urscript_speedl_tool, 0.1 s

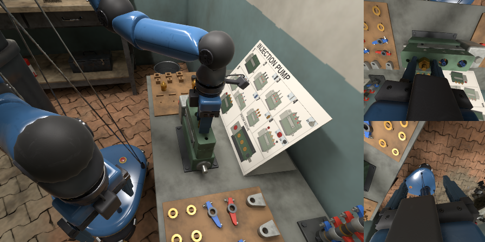R -136 409 123, 0 100 0, -56 0 -83, 94. L 74 413 368, 0 100 0, -5 0 100, 39. Base. Camera 590, 2 74 67, 100 -3 0

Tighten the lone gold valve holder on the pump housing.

speedl(in_tool([0.000, 0.000, 0.000, 0.00, 0.00, 0.00]), a=5) # right
rq_move(0) # right
speedl(in_tool([0.000, 0.000, 0.000, 0.00, 0.00, 0.00]), a=5) # left
rq_move(136) # left
set_base([0.000, 0.000, 0.00])
